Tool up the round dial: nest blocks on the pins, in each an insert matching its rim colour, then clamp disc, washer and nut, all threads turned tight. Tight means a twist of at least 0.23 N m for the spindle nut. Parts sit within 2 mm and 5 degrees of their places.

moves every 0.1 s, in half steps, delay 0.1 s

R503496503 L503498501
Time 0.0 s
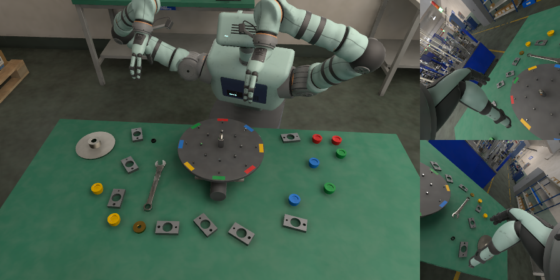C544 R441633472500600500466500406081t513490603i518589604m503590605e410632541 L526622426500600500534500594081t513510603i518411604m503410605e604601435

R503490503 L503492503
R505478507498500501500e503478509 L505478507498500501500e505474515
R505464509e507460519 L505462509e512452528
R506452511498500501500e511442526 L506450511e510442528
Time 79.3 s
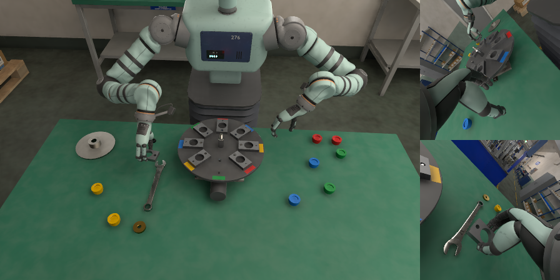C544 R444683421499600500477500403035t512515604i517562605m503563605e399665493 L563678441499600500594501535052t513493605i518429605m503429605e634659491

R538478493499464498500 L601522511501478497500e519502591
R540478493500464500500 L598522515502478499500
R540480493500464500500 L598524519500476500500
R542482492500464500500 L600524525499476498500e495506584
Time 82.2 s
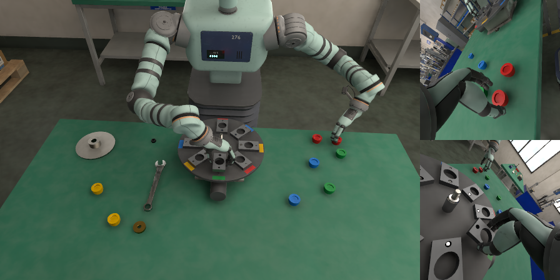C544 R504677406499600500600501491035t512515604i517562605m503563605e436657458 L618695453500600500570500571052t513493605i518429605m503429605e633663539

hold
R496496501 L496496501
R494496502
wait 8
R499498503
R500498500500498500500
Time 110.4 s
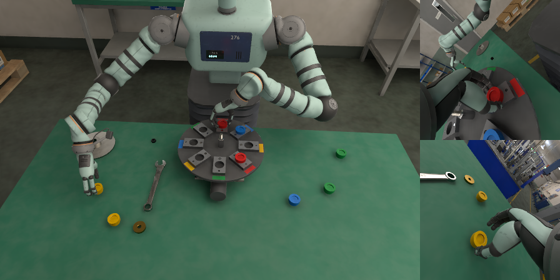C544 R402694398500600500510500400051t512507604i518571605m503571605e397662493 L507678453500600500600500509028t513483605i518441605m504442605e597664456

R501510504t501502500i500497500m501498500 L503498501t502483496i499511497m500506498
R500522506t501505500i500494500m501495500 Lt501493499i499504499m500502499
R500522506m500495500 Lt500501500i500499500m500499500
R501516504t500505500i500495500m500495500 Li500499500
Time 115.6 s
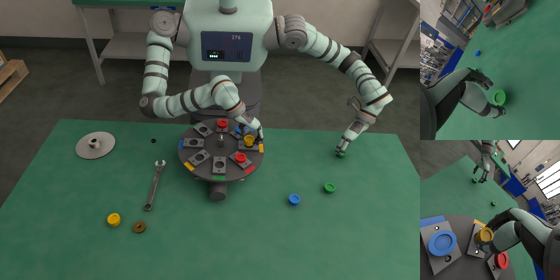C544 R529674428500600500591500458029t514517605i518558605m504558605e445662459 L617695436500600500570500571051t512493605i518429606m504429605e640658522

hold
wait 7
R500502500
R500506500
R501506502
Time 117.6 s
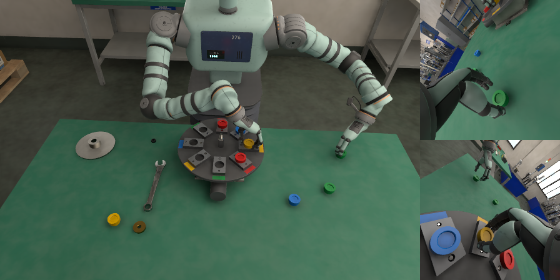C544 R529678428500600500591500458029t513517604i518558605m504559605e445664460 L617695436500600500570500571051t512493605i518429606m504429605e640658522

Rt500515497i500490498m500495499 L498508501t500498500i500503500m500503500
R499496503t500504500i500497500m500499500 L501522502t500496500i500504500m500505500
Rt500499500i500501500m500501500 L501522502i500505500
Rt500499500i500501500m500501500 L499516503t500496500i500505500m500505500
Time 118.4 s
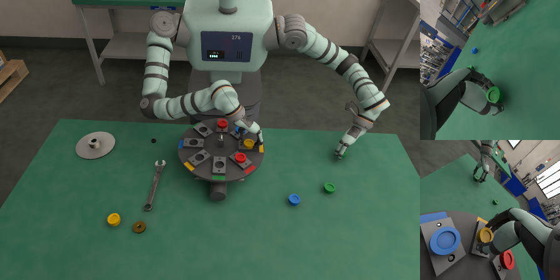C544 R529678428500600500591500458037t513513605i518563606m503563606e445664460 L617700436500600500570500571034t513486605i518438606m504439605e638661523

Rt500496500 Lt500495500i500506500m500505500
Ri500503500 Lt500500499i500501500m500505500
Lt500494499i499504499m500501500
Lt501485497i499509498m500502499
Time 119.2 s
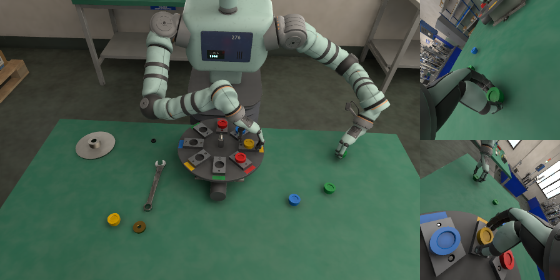C544 R529678428500600500591500458047t513509605i518569606m503569605e445664460 L617700436500600500570500571029t513483605i518442606m503442605e638661523

R489460498500506500500 L483460500
R465454485500518500500 L455452499500506500500i498514496e509486484
R441456470500532500500e466478493 L425450496500510500500
R426470462500536500500e458486502 L405456495500512500500
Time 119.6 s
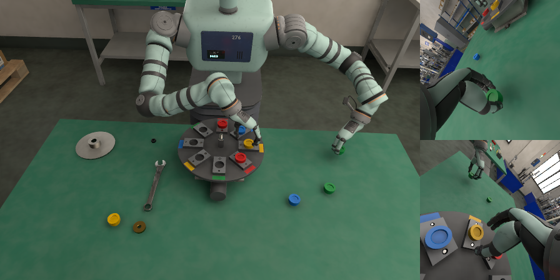C544 R524670425500600500586500449051t513507605i518571606m503571605e443660458 L610692435500600500572500569027t513482604i518444605m503441605e640658521

R420484458500536500500e454492508 L397462496498512501500
R418496459500536500500 L398466497498512501500
R418502459500538500500 L396466500501514502500
R420508458501538502500 L397466502501512502500e492494429
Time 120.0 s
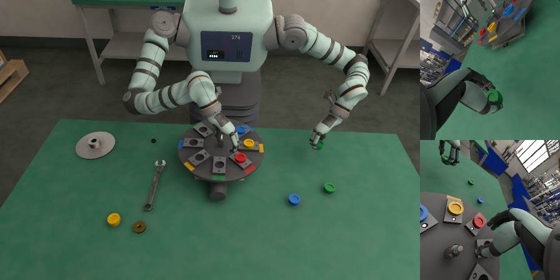C544 R506668415501600500568500427051t513507605i518571606m503571605e432658460 L588685434501600500579500562027t513482604i518444605m503441605e641655511

R420512460501536502500 L397468502501512502500e484504423
R420512460498536501500 L396466504501514502500e479502416
R420514458498536501500 L394466507499512503500e472500412
R420514460498536501500 L395466509498512501500e462504409
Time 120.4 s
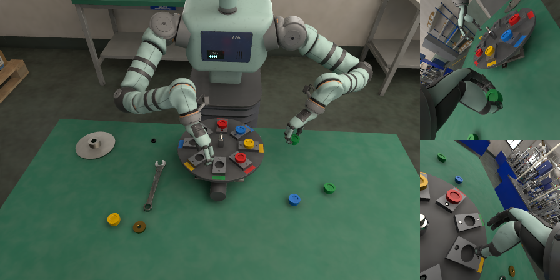C544 R489671406500600500545500411051t513507605i518571606m503571605e423658464 L565678435500600500584499554027t513482604i518444605m503441605e638654494

R420516460500538500500 L396466511500514500500t500479495i499511497m501510497e450506405
R422518459500538500500 L396468511501512502500
R422520459499536503500 L395468513499512503500
R420520460499536503500 L393472516501514502500
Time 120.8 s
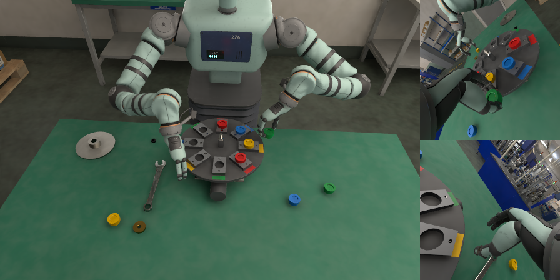C544 R469676395500600501514501401051t513507605i518571606m503571605e417658468 L540671437501600500589500545027t512483605i517444605m503441605e625653469

R420520460498536501500 L394478518501514502500e412508418
R423522461498536501500 L393486520498512501500e404512430
R425522460500536500500 L393490522498512501500e401508439
R425520460500538500500 L394494524501512502500e400508450
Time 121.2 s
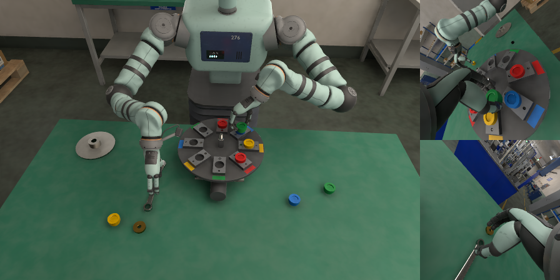C544 R454681387500600500490501401051t513507605i518571606m503571605e415658469 L519668440501600500593499538027t512483605i517444605m503441605e610654456

R425522460498538501500 L397502525501512502500e400510463
R424522459499536503500 L401508526501512502500e402514475
R425520460499536503500 L409514525499512503500e411518488
R429522461498536501500 L437522520499508503500e441524501
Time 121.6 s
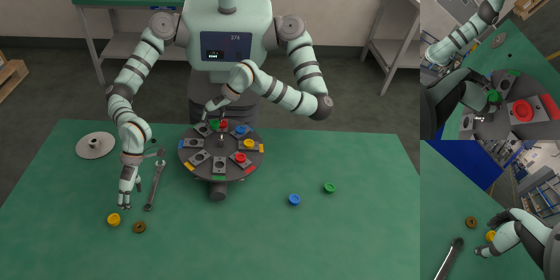C544 R434687376500600501459501409051t513507605i518571606m503571605e417656466 L494670446501600500596499528027t511483605i517444605m503441605e583656446

R434524462498534501500 L467526514e470526510
R450524473499522503500 L487516506t502482496i500509498m501509497
R471520485499510503500 L499504503t502485496i500507498m501508497
R489514493
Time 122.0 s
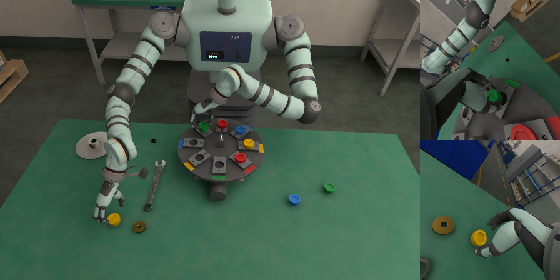C544 R423693370500600501444501417051t513507605i518571606m503571605e419654463 L490674448500600500596500527028t512483605i518444605m503441605e579659448

R500506500498500501500
Lt501485497
hold
hold
hold
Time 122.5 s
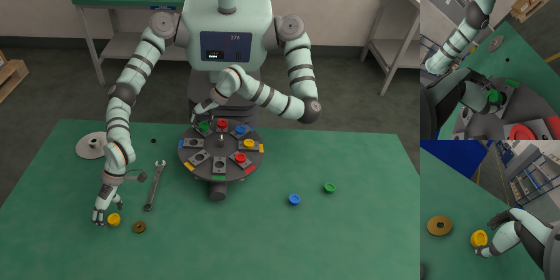C544 R422695369500600500443500418051t513507605i518571606m503571605e420654463 L490674448500600500596500527028t512483604i518444605m503441605e580660448

hold
R505494502 L505498502
hold
L503496501
R503496503
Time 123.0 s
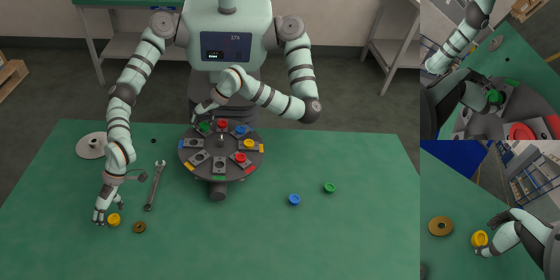C544 R422695369500600500443500418051t513507605i518571606m503571605e420654463 L490674448500600500596500527028t512483604i518444605m503441605e580660448

hold
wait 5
L496498508497500499500
L492498513496500499500
L495498510
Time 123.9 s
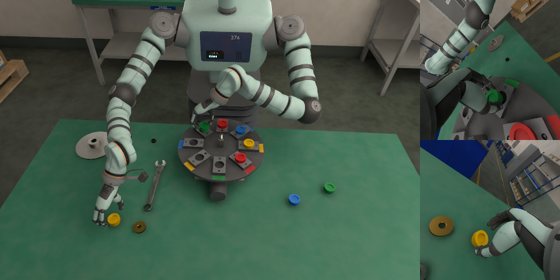C544 R423695369500600500443500418051t513507605i518571606m503571605e420654463 L490674448500600499596500527028t512483604i518444605m503441605e579660448

hold
L501498504
hold
hold
L501498502
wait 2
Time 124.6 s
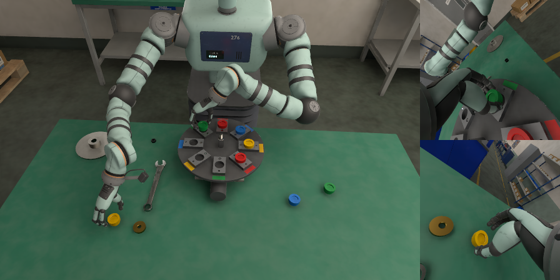C544 R423695369500600500443500418051t513507605i518571606m503571605e420654463 L489675449500600498596500527028t512483604i518444605m503441605e578660448

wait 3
L503498501
L503502501
L501504504
L501506504
L503506501
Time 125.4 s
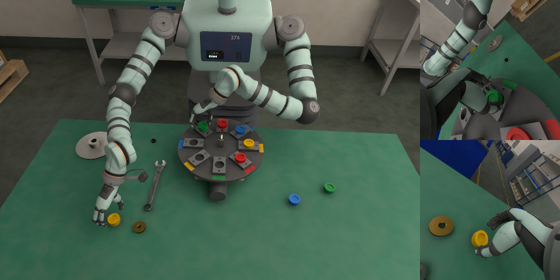C544 R423695369500600500443500418051t513507605i518571606m503571605e420654463 L489676449500600498596500527028t512483604i518444605m503441605e579661449

L503506501
L501506502
L501506502
hold
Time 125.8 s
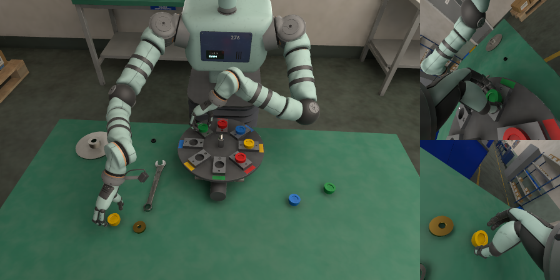C544 R423695369500600500443500418051t513507605i518571606m503571605e420654463 L489678449500600498596500527028t512483604i518444605m503441605e579662450

Lt502483497m501509497
Lt502484497i499506499m501508497
Lt502482496i499507499m501509497
Lt502480495i499509498m501510496
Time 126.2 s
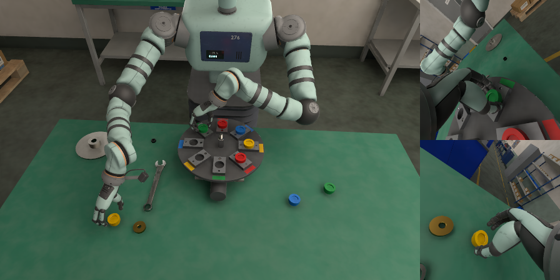C544 R423695370500600500443500418051t513507605i518571606m503571605e421654463 L489678449500600498596501527028t512483605i518445605m503441605e579662450

R501498502t500502500i500498500m500498500 Lt501483496i499508498m501508497
R499508504t500505500i500496500m500495500 Lt500493499i500503499m500503499
R499518504i500496500m500495500 L503498501t500501500i500499500m500499500
R499520504t500504500i500495500m500495500 Lt500501500i500498500m500499500
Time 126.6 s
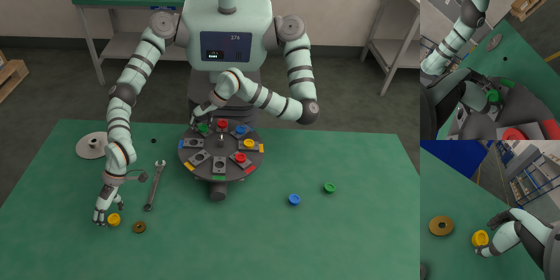C544 R422696370500600500443500418046t513510605i518568606m503568605e421655463 L489678449500600498596501527029t512484605i518444605m503441605e579662450

R501518504t500504500i500495500m500495500 Lt500502500i500498500m500498500
Rt500504500i500495500m500495500 Lt500502500i500497500m500498500
R501500502t500504500i500494500m500495500 Lt500505500i500493500m500495500
Rt500505500i500494500m500495500 Lt500506500i500486500m500492500
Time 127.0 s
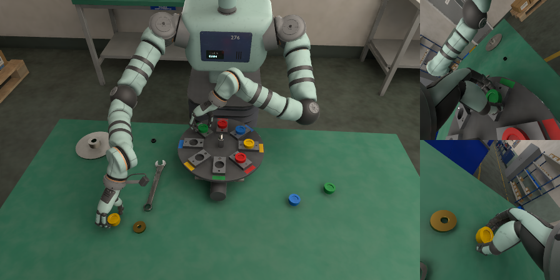C544 R422700370500600500443500418037t513514605i518563606m503563605e421655463 L489678449500600498596501527033t512486605i518443605m503439605e579662450

Ri500494500m500494500 Lt500504500i499485500
Rt499500500i500499500m500497500 Li499488500
Rt500508499i500494499m500498499 Li500498500
Rt501516496i500490497m500496498 L501496504i500503500
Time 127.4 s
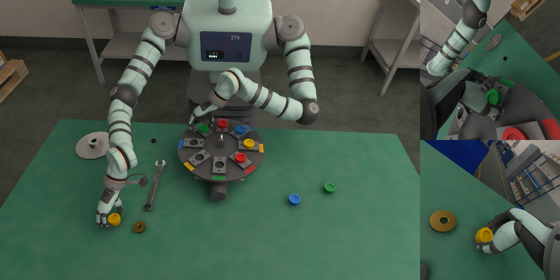C544 R422700370500600500443500418031t513515605i518559606m503558606e421655463 L489678449500600498596500527049t512491605i518427605m503431605e579662450

Rt502523494i500486496m500494498 Lt500499500i500504500
Rm500494498
Rt502522494i499485495m501492497
R503494503 L501496502t500502500i500499500m500498500
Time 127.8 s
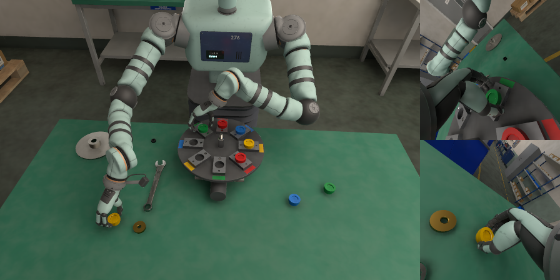C544 R422700370500600500443500418029t513517604i519558606m503558605e421655463 L489678449500600498596500527047t512491605i518430605m503431605e579662449

R506480504 L504482501
R511464509500496500500 L509464497503498501500
R532452525500486500500 L530450488504490501500
R557446542500476500500 L555444477502484499500e544462487
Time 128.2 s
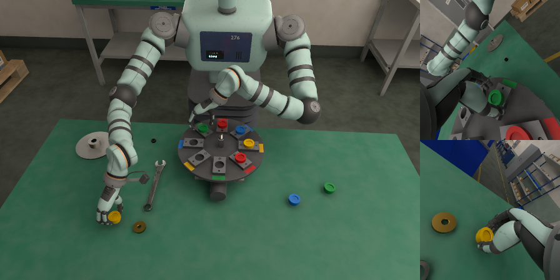C544 R423697370500600500444500417029t513517605i518558605m504558605e420655464 L490674449500600499596501528050t512492605i518429605m503429605e580660448

R573448553500470500500 L575450467500482500500e563466497
R581454557500468500500 L586460462500480500500e576470505
R584460558502468499500 L589474458500480500500e580478517
R584462558502468499500 L591484456499480498500e579486527
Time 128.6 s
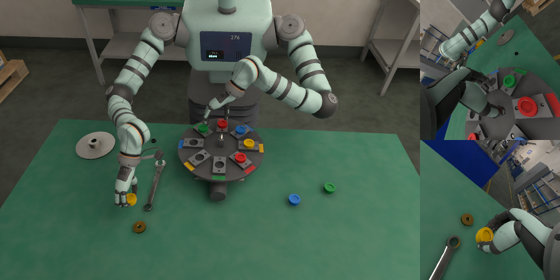C544 R438686380500600499463499407029t513517605i518558605m504558605e415659469 L505664442499600500592501540051t512492605i518429605m503429605e593652447

R584462560502466499500 L589500458499480498500e576498537
R584462560502466499500 L588518461502478499500e571510547
R584462560502468499500 L587528459500478500500e567516553
R584462560502468499500 L587530459499480498500e560516556
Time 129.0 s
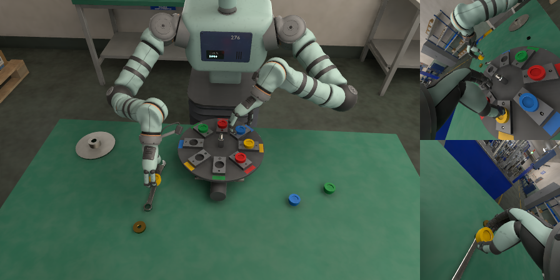C544 R456679393500600500487500401029t513517605i518558605m504558605e415661471 L524665432499600501584500554051t512492605i518429605m503429605e610651455

R584466560502466499500 L587530459499480498500e551514554
R586470559502466499500 L586528460499480498500e544510554
R584482558501468497500 L586530460499480498500e537510551
R578492555501472497500 L584530460499480498500
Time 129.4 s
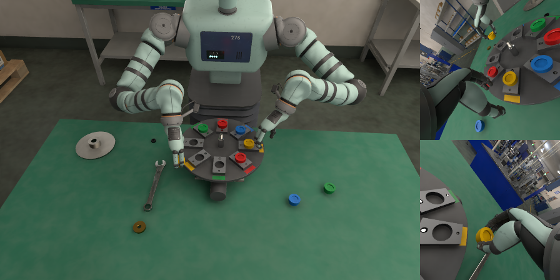C544 R477671407499600500515500401029t513517605i518558605m504558605e419661468 L546672421500600500573500568051t512492605i518429605m503429605e625654471

R557506542502480499500 L584530460499478498500
R532516525 L586530460497478499500
R513514512 L584530460497480499500
L582528461500480500500e509512526
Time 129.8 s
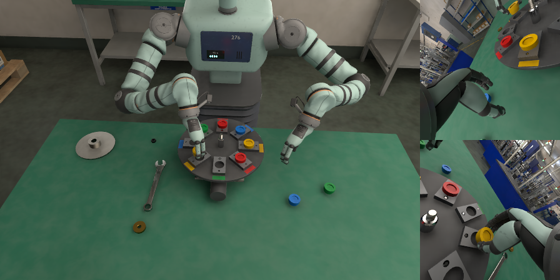C544 R487673414500600500526500403029t513517605i518558605m504558605e422663468 L563679412500600500563500578051t512492605i518429605m503429605e630655478

L584528460500480500500
L583530458499480498500
L580530462499480498500
L573530466499480498500
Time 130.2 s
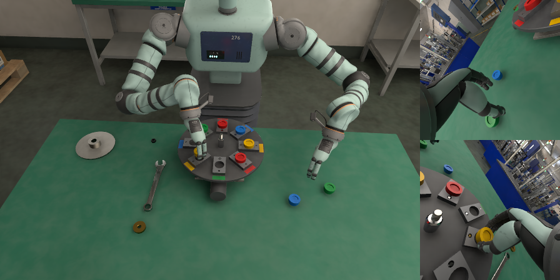C544 R488674414500600500526500403029t513517605i518558605m504558605e423664468 L584687402499600501549500587051t512492605i518429605m503429605e633657484

L553530475499488498500
L529524486497494499500
L511514494
L500506500
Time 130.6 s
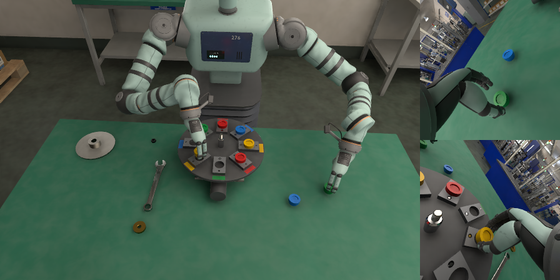C544 R488674414500600501526501403029t513517605i518558605m504558605e423664468 L595693397500600500542500591051t512492605i518429605m503429605e632658485

hold
hold
hold
Rt503522494i499486496m500493498
hold
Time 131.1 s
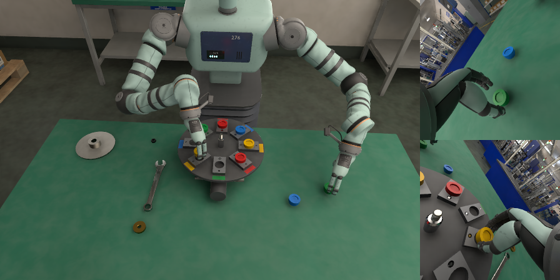C544 R488674414500600501526501403029t513517605i518558605m504558605e423664468 L595695397500600500542500591051t512492605i518429605m503429605e632659485

R496498501 L494496502
hold
hold
hold
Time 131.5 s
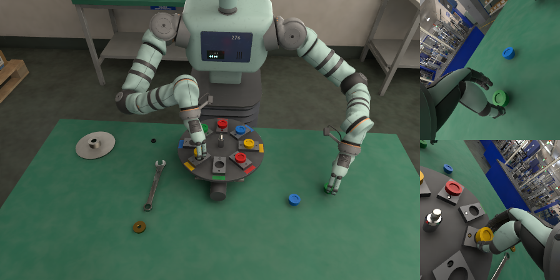C544 R487674414500600501526501403029t514517605i518558605m503558605e422664468 L594695396500600500541500591051t512492605i518429605m503429605e632659485

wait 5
R496498501
R496502501
R498506501
R498506501
R498506501
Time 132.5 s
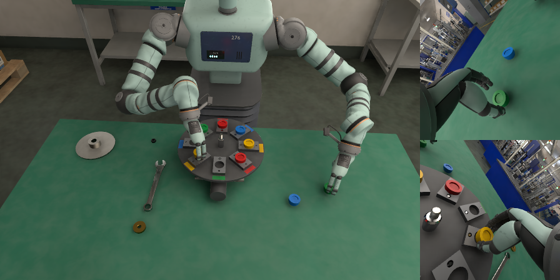C544 R487675414500600501526501403029t514517605i518558605m503558605e422664468 L594695397500600500542500591051t512492605i518429605m503429605e632659485

R499506503
R499506503
R499508503
R499506503
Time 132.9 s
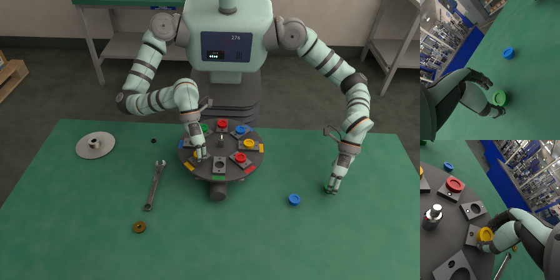C544 R487678414500600501526501403029t514517605i518558605m503558605e422666470 L594695396500600500542500591051t512492605i518429605m503429605e632659485

hold
Rt500522494
hold
hold
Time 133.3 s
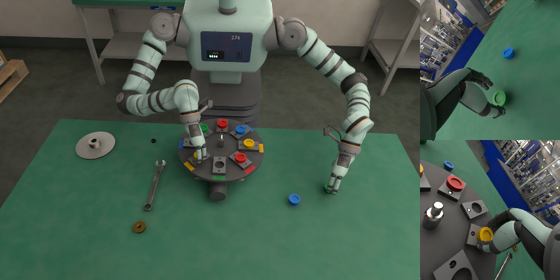C544 R487678414500600500526500403029t514517605i518558605m503558605e422666470 L594695397500600500542500591051t512492605i518429605m503429605e632659485

Rt501515497i499490498m500495499 L499508503t500497500i500504500m500504500
R499496503t501503500i500498500m500499500 L499520503t500496500i500505500m500505500
Rt501499500i500501500m500501500 L499522503i500505500m500505500
Rt500499500i500501500m500501500 L499518503t500496500i500505500m500505500
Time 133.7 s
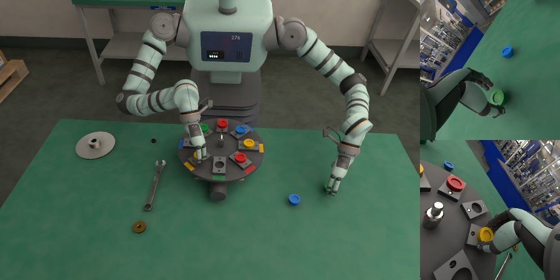C544 R487678414500600500526500403030t513516605i518559606m503558605e422666470 L594697397500600500541500591046t512491605i518432605m503432605e631660485

Rt500499500i500502500m500502500 L499508503t500496500i500505500m500505500
Rt500498500i500502500m500503500 Lt500496500i500505500m500505500
Rt500494500i500507500m500509500 Lt500496500i500505500m500505500
Rt499494500i500508500m500510500 Lt500495500i500505500m500505500
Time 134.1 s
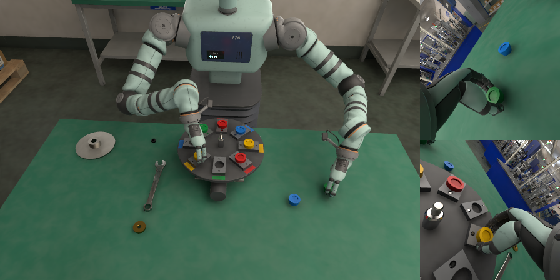C544 R487678414500600500526500403034t514514605i518561606m503560605e422666470 L594700397500600500542500591036t512486605i518438605m503438605e631662486

Rt499496500m500507500 Lt500498500i500503500m500505500
Li500501500m500501500
Rt499500500 Lt501490498i500505499m500502499
Lt502482496i500510497m500504498
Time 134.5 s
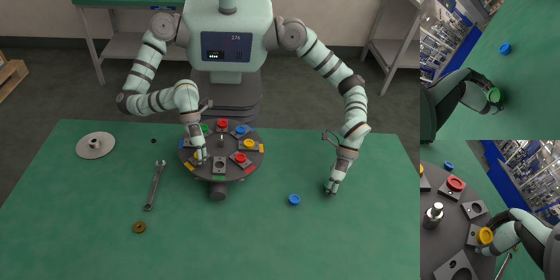C544 R487678414500600501526501403048t513509605i518569606m503569605e422666470 L594700397500600500542500591032t512485605i518441606m503441606e631662486

Lt502478494i500514496m500506497
Lm501507497
R498494501t500497500i499504500m500503500 L496494501t501479494i499514496m501508498
R497480503t500495500i499506500m500506500 L492478503e495498493
